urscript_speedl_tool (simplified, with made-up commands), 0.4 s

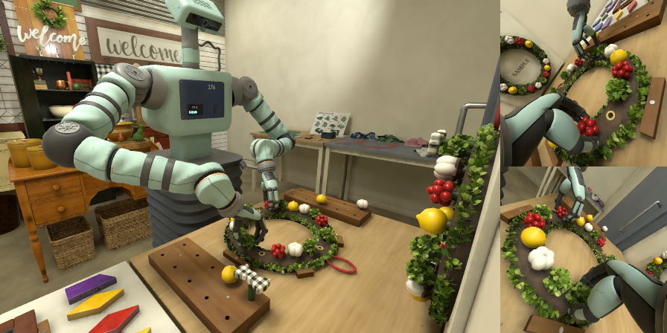R -1 352 541, 0 100 0, 90 0 43, 29, tips 12 16 104, 18 58 105, 3 58 105. L 67 353 763, 0 100 0, -34 0 94, 29, tips 13 -18 104, 18 -59 105, 3 -60 105. Base. Camera 396, 0 27 96, 100 0 0

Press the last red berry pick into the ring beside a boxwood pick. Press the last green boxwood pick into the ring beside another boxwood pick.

right: speedl(in_tool([-0.002, 0.001, -0.016, 0.00, 0.00, 0.00]), a=5)
right: rq_move(148)
right: set_thumb([-0.004, -0.050, 0.010])
right: set_index([0.001, 0.038, 0.008])
right: set_middle([-0.002, 0.014, 0.002])
left: speedl(in_tool([-0.001, -0.003, -0.017, 0.00, 0.00, 0.00]), a=5)
left: rq_move(150)
left: set_thumb([-0.003, 0.047, 0.010])
left: set_index([0.002, -0.032, 0.005])
left: set_middle([0.000, -0.018, 0.002])
set_base([0.000, 0.000, 0.000])
